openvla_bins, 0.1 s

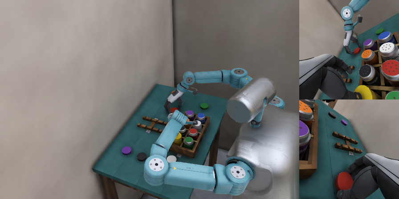R 152 62 1732, 7 78 62, -94 26 -21, 44, tips 15 17 124, 22 77 125, 4 75 125. L 131 155 1475, 6 71 70, 23 67 -70, 52, tips 15 -13 124, 21 -80 126, 4 -80 125. Base. Camera 2004, -8 -78 -62

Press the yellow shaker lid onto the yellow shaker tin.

128 126 126 128 128 128 78 128 128 128 128 128 128 128 128 128 128 129 129 128 128 128 137 128 128 128 128 128 128 128 128 128 128 128 128
